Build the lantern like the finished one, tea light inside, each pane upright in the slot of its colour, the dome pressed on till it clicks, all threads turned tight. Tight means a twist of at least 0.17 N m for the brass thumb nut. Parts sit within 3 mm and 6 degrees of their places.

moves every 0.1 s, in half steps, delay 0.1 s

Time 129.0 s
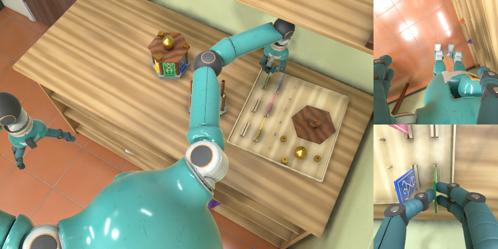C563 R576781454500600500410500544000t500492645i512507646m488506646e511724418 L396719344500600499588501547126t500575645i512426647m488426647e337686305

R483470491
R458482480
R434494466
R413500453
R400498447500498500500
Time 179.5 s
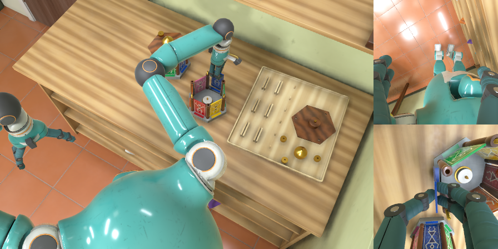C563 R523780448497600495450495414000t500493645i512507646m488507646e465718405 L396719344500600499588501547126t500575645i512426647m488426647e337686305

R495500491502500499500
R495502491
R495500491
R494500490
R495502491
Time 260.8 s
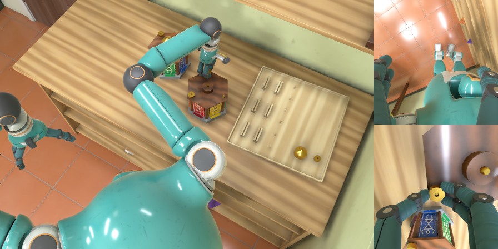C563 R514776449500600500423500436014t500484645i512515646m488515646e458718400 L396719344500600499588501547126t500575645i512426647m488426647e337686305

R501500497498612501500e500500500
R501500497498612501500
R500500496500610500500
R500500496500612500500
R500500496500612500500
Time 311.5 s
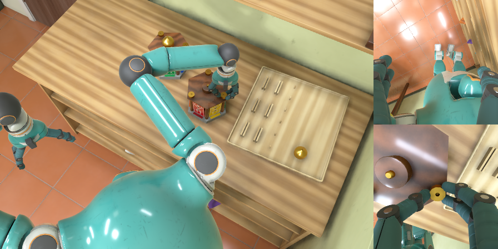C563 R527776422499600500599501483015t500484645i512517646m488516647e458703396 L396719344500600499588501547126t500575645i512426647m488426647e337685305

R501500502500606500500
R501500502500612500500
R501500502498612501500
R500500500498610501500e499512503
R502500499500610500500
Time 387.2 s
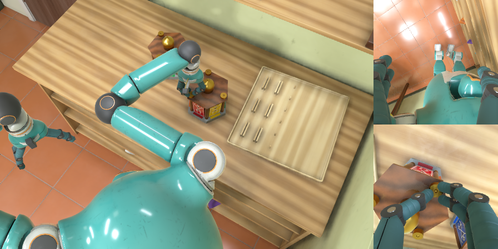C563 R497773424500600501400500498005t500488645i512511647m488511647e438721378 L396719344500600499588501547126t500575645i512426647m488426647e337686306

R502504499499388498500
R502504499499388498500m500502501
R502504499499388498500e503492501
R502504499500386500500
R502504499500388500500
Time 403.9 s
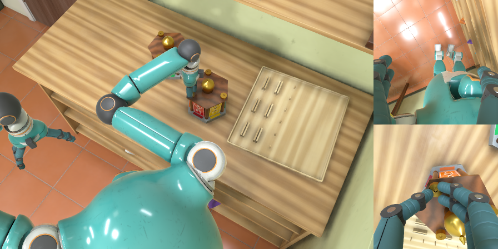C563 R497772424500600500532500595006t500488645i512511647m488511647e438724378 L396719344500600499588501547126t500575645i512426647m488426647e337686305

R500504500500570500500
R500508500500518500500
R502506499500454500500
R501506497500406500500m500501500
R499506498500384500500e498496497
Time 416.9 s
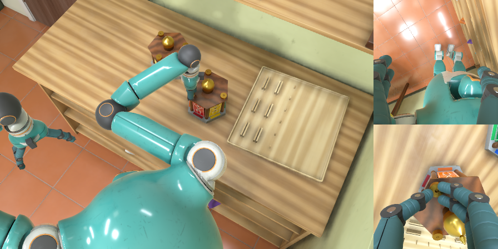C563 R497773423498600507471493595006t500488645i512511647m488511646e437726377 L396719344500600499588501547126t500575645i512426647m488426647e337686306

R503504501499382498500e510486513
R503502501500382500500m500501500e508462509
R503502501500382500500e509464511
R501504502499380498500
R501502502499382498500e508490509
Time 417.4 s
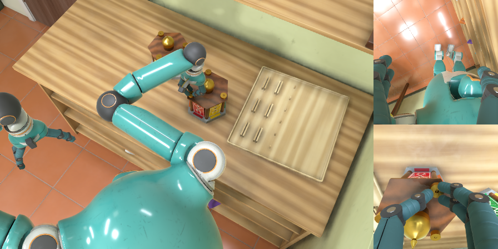C563 R498773424494600502402494518006t500488645i512511647m488511646e440720380 L396719344500600499588501547126t500575645i512426647m488426647e337686306

R501502502499382498500
R502502503500382500500
R501502502500384500500e502492503
R499502503500384500500
R499502503499382498500
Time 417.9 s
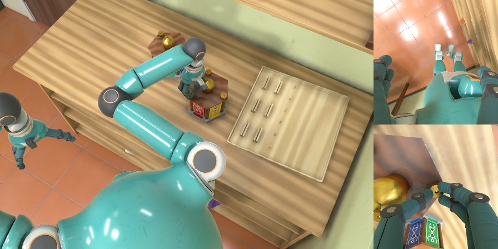C563 R497773424495600496431494428006t500488645i512511647m488511646e440718381 L396719344500600499588501547126t500575645i512426647m488426647e337686306

R499502503500382500500e495494491
R497502502500384500500
R497502502502384499500
R496502500502382499500e491490484
R497500499500382500500m500501501
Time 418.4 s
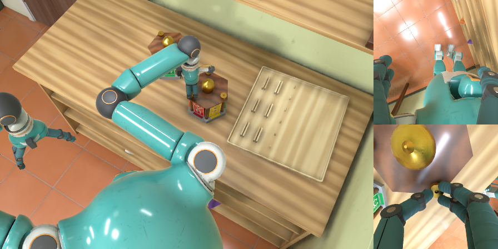C563 R497773424503600495542494410006t500488645i512512647m488510646e439716378 L396719344500600499588501547126t500575645i512426647m488426647e337686306

R497500499500382500500i500498499
R496500498500382500500m500502502
R498502497500384500500e492486482
R498502497500384500500m500503501
R499502498500390500500m500504502
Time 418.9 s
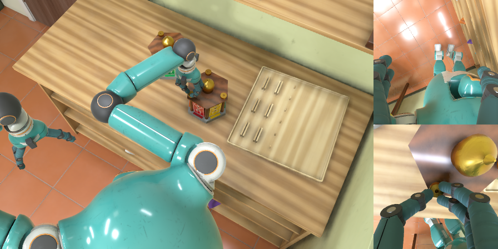C563 R496773424506600500600494496006t500488645i512513647m488509646e437713374 L396719344500600499588501547126t500575645i512426647m488426647e337686305

R500502500500432500500i500496498
R500502500500474500500m500505502
Rm500506502
Ri500495498
R498500501t500496500i500500498m500511502
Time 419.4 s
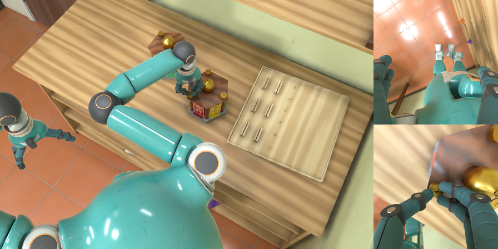C563 R496773424506600502596493527006t500488645i512513647m488509646e436712373 L396719344500600499588501547126t500575645i512426647m488426647e337686306

R498492501t500489500i500507498m500520501
R500486500501510502500i500509498m500521501
R503490501500548507500i500509500m500509499
R505496501498588513500i500505501m500499499e518488527
R505500504501608509500m500495499
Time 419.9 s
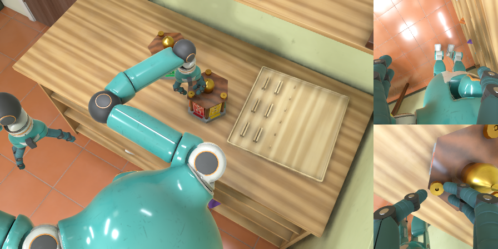C563 R496771424503600501600497503030t500477645i512521645m488527647e438711376 L396719344500600499588501547126t500575645i512426647m488426647e337686305

R501500502502612503500
R502500499501614502500i500500501m500497500
R502500499500614500500
R503500501500612500500e503510505
R501500502500612500500
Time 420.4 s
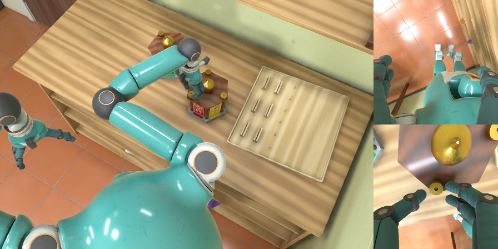C563 R497771424500600500552500415028t500477645i512523647m488522646e438714377 L396719344500600499588501547126t500575645i512426647m488426647e337686305

R502500499500614500500
R502502499500612500500
R502500499500612500500e502506503
R500502500500606500500
R500508500500568500500
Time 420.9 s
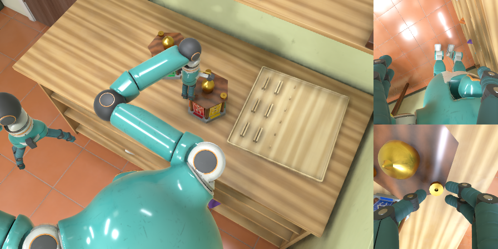C563 R497771424500600500453500412028t500477645i512522647m488522646e438717378 L396719344500600499588501547126t500575645i512426647m488426647e337686305

R500516500
R500518500500504500500
R500516500
R500510500
hold
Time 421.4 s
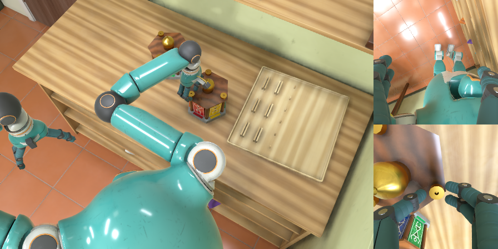C563 R497774424500600500436500423028t500477645i512522647m488522646e438720378 L396719344500600499588501547126t500575645i512426647m488426647e337686305

hold
hold
Rt500504500i500494500m500495500
hold
Rt500504500m500495500
Rt500504500i500495500m500495500
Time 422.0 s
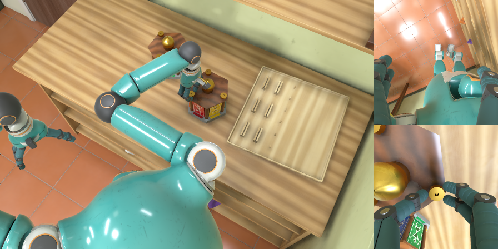C563 R497775424500600500436500423020t500480645i512517647m488518647e438720378 L396719344500600499588501547126t500575645i512426647m488426647e337686305

Rt500500501i500499500m500499500
Rt500505498i500495498m500496498
Rt500511496i500492497m500492497
Rt500515494i500489496m500489496
R500502500500486500500i500490496
R500502500500458500500t500509497i500492498m500492498
R499502498500432500500
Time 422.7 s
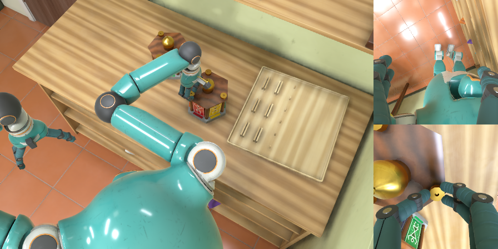C563 R497775424500600500448500415015t500483645i512515646m488516646e438720378 L396719344500600499588501547126t500575645i512426647m488426647e337686305

R497502499500412500500i500493498e503490501
R498502501498400501500t500511496i500492497m500491497
R498502501498398501500t500513495i500491497m500490497
R497502499500398500500t500514494i500490496m500489496e498494497
R497502499500396500500
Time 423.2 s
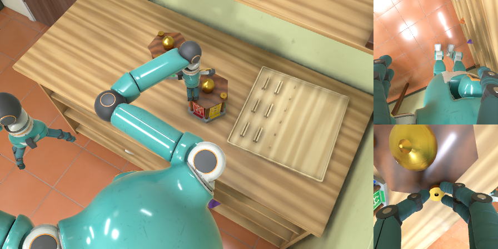C563 R497775424500600500533500406015t500483645i512514646m488515646e438718378 L396719344500600499588501547126t500575645i512426647m488426647e337686306

R497502499500398500500e497490495
R498502497500398500500
R498502497500420500500
R499502498500460500500
hold
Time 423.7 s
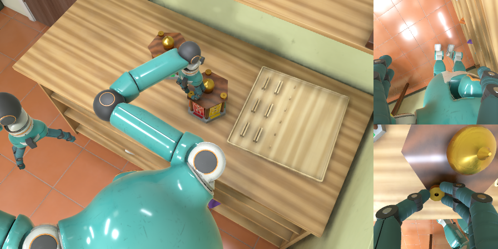C563 R497775424500600501589500454014t500483645i512514646m488516646e438716377 L396719344500600499588501547126t500575645i512426647m488426647e337686306

hold
hold
R499500498
R499498498
R499496498
R501494497
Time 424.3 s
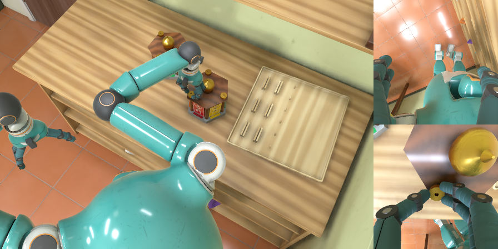C563 R497774424500600500589500454014t500483645i512514646m488515646e438716377 L396719344500600499588501547126t500575645i512426647m488426647e337686306

R500492500
R500492500t500509497i500490497m500490497
R500490500t500507498i500493498m500494498
R498488501
Rt500506498m500495498
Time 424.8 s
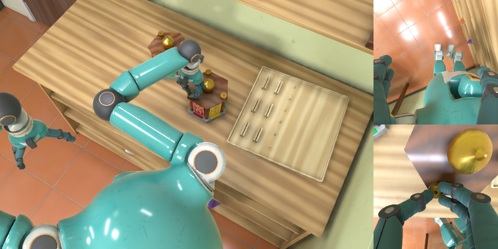C563 R497772424500600500589500454005t500488644i512511646m488511645e438715377 L396719344500600499588501547126t500575645i512426647m488426647e337686306

Rt500503499i500496499m500497499
Rt500501499i500497499m500498499
Rt500499500i500499499m500500499
Rt500498500i500500499m500501500
R500504500t500496502i500504501m500504502
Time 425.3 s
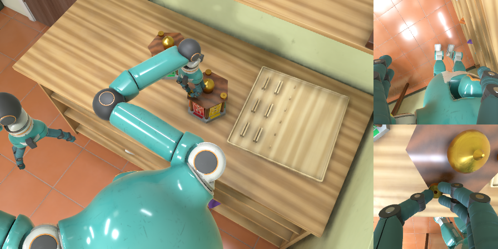C563 R497771424500600500589500454005t500488644i512510645m488511645e438714377 L396719344500600499588501547126t500575645i512426647m488426647e337686305

R502508499
R502508499m500502501
hold
hold
Rt500498500i500502500m500502500
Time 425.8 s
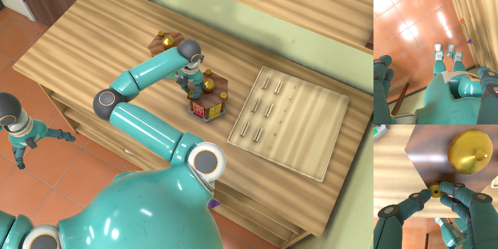C563 R497773424500600500589500454013t500484645i512515647m488514646e438715377 L396719344500600499588501547126t500575645i512426647m488426647e337686306

Rt500493500i500507500m500507500
hold
hold
hold
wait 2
R500502500500516500500
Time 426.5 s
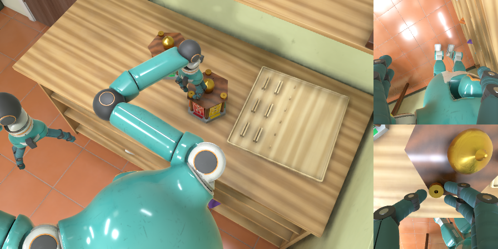C563 R497773424500600500589500454026t500478645i512521647m488521647e438715377 L396719344500600499588501547126t500575645i512426647m488426647e337686306

R500506500500540500500
R501510502500552500500
R501514502500554500500
R500512500500540500500
hold
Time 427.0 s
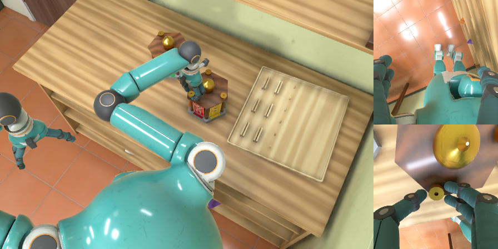C563 R497775424500600500565500424026t500478645i512521647m488521647e438718378 L396719344500600499588501547126t500575645i512426647m488426647e337686306

hold
R500500500500500500500t500502500i500498500m500498500
Rt500505500i500495500m500495500
hold
Rt500505500i500495500m500495500
Rt500499500i500495500m500495500
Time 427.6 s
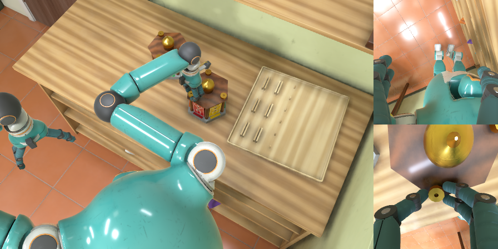C563 R497775424500600500562500422018t500481646i512516647m488516647e438718378 L396719344500600499588501547126t500575645i512426647m488426647e337686306

Rt500499500i500495500m500499500
Rt500505498i500497499m500497499
Rt500512496i500495497m500494497
Rt500514495i500494497m500492497
R500500500500486500500t500512496
R500500500500466500500m500492497
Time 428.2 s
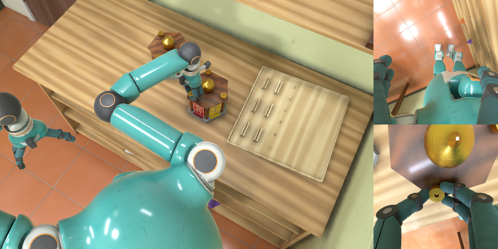C563 R497775424500600500565500424014t500483645i512514646m488515646e438718378 L396719344500600499588501547126t500575645i512426647m488426647e337686306

R500500500500450500500i500493498
R499500498500442500500m500491497e498492497
R500500500500456500500t500512495i500492497m500491497
R503500501500480500500t500513495i500490496m500491497
Rt500515494i500488495m500491496
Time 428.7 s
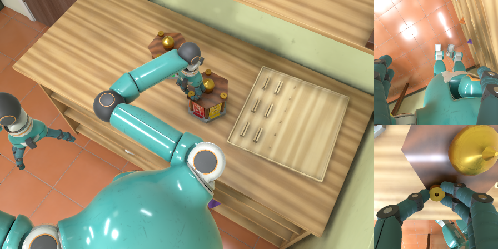C563 R497776424500600500589500454014t500483645i512515646m488513646e438717377 L396719344500600499588501547126t500575645i512426647m488426647e337686306

hold
Rm500491497
R501498502i500489496
R501496502
R501494502
R503490501
R500500500500500500500
hold
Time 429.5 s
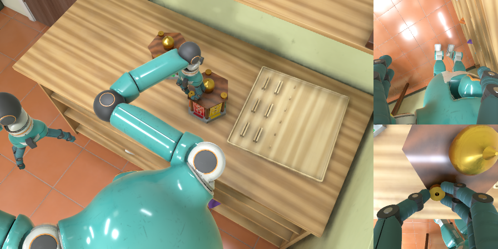C563 R497775424500600500589500454013t500484645i512515646m488514647e438717377 L396719344500600499588501547126t500575645i512426647m488426647e337686306

hold
R501500502
hold
hold
R501500502
hold
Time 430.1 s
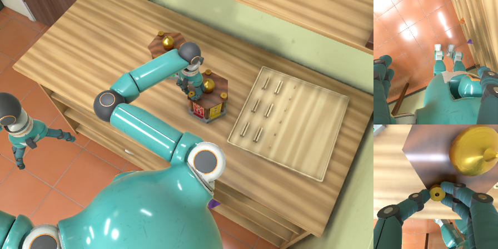C563 R497775424500600500589500454013t500484645i512515646m488514647e438717377 L396719344500600499588501547126t500575645i512426647m488426647e337686306

R501498502
R501496502
R501496502502500499500
hold
hold
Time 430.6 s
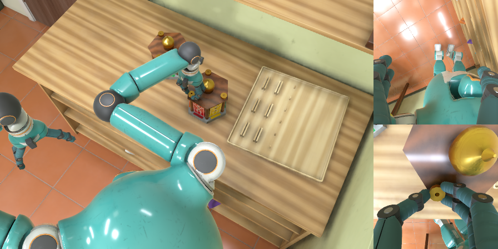C563 R497775424500600500589500454013t500484645i512515647m488514647e438717377 L396719344500600499588501547126t500575645i512426647m488426647e337686306

hold
R501498502
R501494502
R501490502
R501488502
R500488500
R500488500
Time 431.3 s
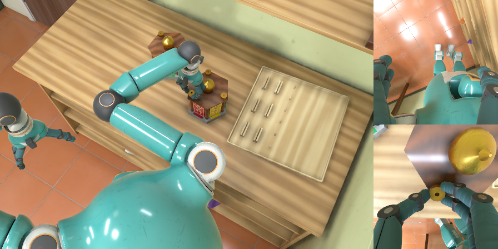C563 R497773424500600500589500454013t500484645i512515647m488514647e438716377 L396719344500600499588501547126t500575645i512426647m488426647e337686306

Rt500511496i500490496m500491496
R500498500t500509497i500491497m500493497
hold
hold
R500482500
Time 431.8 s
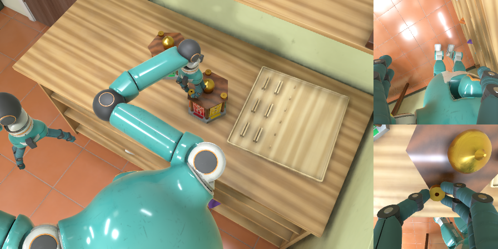C563 R497772424500600500589500454014t500484645i512515646m488514646e438715377 L396719344500600499588501547126t500575645i512426647m488426647e337686306

R503468498500502500500
R520466491500512500500
R539476480500526500500
R565488465500542500500
R586502452500552500500
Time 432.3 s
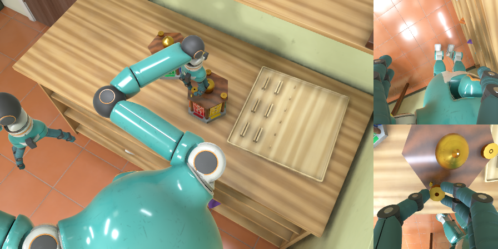C563 R503765421500600501582500442014t500484646i512515646m488514646e441711380 L396719344500600499588501547126t500575645i512426647m488426647e337686306

R594516450500554500500
R590526452497554499500e548502558
R594536450499558498500
R600544444500562500500
R603548442500566500500
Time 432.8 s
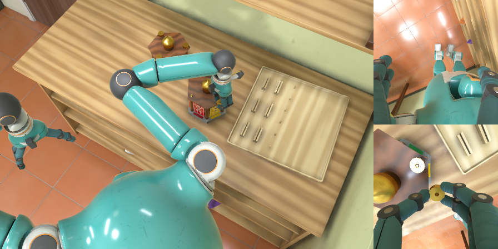C563 R528772407500600500541500409014t500484646i512515646m488514646e456713398 L396719344500600499588500547126t500575645i512426647m488426647e337686305

R602546445499566498500
R604546444499564498500t500510496
R603546442499564498500
R601546443500566500500
R604546444502566499500t500512495i500490496m500492497
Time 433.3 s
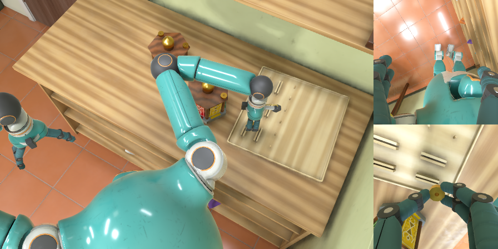C563 R559786391499600500474500403014t500484645i512515646m488514646e488722415 L396719344500600499588501547126t500575645i512426647m488426647e337686305

R606546443501566497500t500513494i500489495m500490496e636524518
R600546444499562498500t500514494i500488495
R581544453500554500500
R562540467500544500500
R533538481499526498500
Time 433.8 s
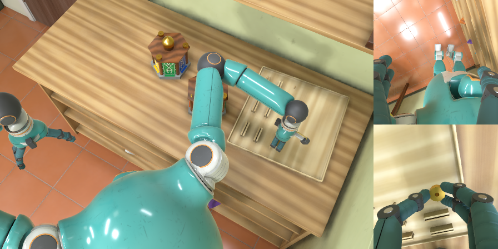C563 R581798379499600500431499428013t500484645i512515646m488514646e520728417 L396719344500600499588501547126t500575645i512426647m488426647e337686305

R510534494501510497500
R500528500t500511496i500490496m500492497
R500522500t500509497i500492497m500493498
R500516500
R500510500
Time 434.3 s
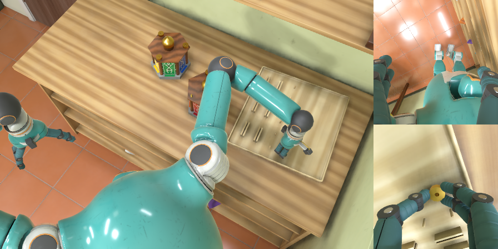C563 R584806377500600500425500434014t500484645i512515646m488514646e523731416 L396719344500600499588501547126t500575645i512426647m488426647e337686306

R500506500
R500504500
hold
hold
hold
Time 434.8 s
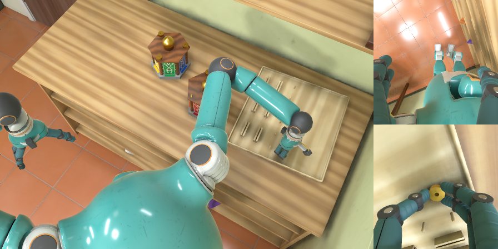C563 R584807377500600500425500434014t500484645i512515646m488514646e523732416 L396719344500600499588501547126t500575645i512426647m488426647e337686306

Rt500505499i500496499m500497499
Rt500501500i500499500m500499500
Rt500499500i500502500m500502500
Rt500497500i500503500m500503500
Rt500496500i500504500m500504500
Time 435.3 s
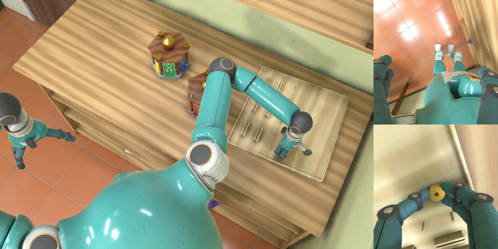C563 R584807377500600500425500434017t500482646i512517647m488516647e523732416 L396719344500600499588501547126t500575645i512426647m488426647e337686306

Rt500495500i500505500m500506500
hold
hold
hold
hold
